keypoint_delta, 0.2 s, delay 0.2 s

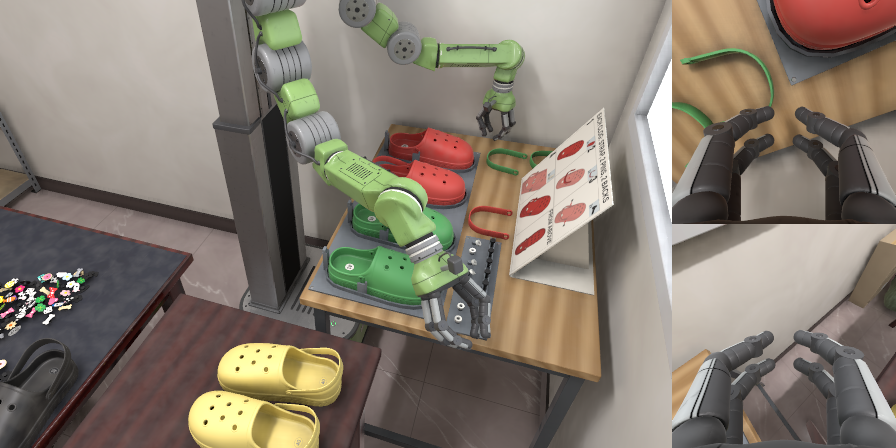R 204 696 501, 43 61 -66, -87 8 -49, 21, tips 18 -19 147, 18 19 147, -18 19 147, -18 -19 147. L 481 836 1386, 0 100 0, -71 0 70, 22, tips 19 19 146, 18 -19 146, -18 -19 147, -18 19 146. Base. Camera 898, -2 66 75, 100 3 0

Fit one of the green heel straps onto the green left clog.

R500500500504499502496500498t500500500i500500500m500500500r500500500 L501500482500500508500501496t500500500i500499500m500500500r500500500 B500500500
